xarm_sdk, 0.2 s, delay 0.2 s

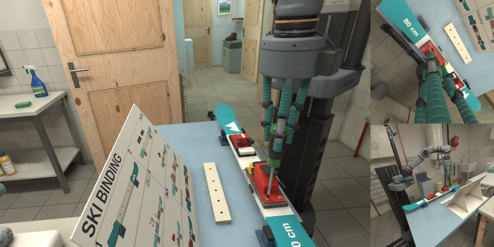R 600 277 238, -1 -1 -100, 90 -45 0, 31. Base. Camera 960 476 471, -49 -75 -45, -81 58 -7
arm.set_servo_cartesian([599.6, 276.5, 238.4, -179.8, 0.5, 63.5])
arm.set_gripper_position(206)
base.move(0.0, 0.0, 0.0)

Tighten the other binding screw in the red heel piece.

arm.set_servo_cartesian([600.5, 278.6, 236.4, -180.2, 0.6, 10.1])
arm.set_gripper_position(105)
base.move(-0.1, -0.1, 0.0)
